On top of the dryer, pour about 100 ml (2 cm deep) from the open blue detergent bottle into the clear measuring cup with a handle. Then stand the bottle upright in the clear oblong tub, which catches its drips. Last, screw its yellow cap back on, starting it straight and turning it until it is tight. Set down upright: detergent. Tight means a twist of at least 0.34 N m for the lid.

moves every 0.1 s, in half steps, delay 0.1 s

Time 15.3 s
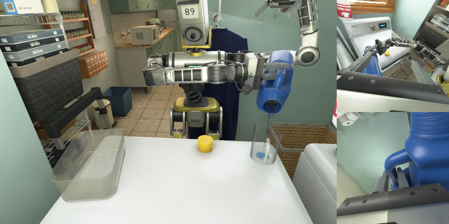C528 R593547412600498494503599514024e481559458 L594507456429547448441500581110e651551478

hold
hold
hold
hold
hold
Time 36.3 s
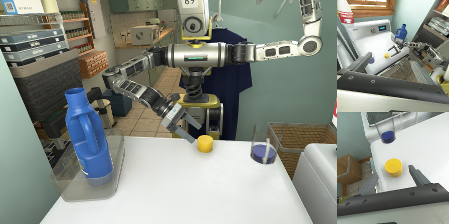C528 R522602404576557469463500407085e432567475 L594497457429547448441500581110e651540477

R541530484
R532524489
R523516492
R513510494
R507506496
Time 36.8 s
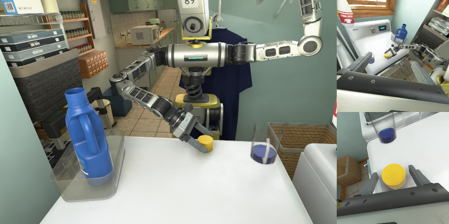C528 R532610401576557470463501407085e441571470 L594497457429547448441500581110e651540477

hold
hold
hold
R500500500500500500460
R500500500500500500460
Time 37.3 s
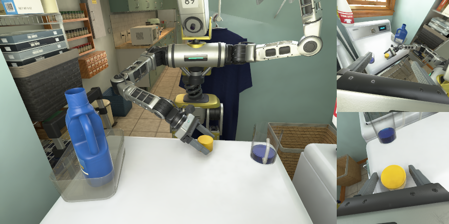C528 R532611400576557470463501407085e442571470 L594497457429547448441500581110e651540477

R500500500500500500460
hold
hold
R500500500500500500460
R500500500500500500490
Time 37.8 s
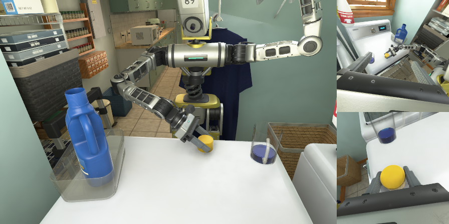C528 R532611400576557470463501407057e442571470 L594497457429547448441500581110e651540477

R500500500500500500490
R500500500500500500490
hold
hold
hold
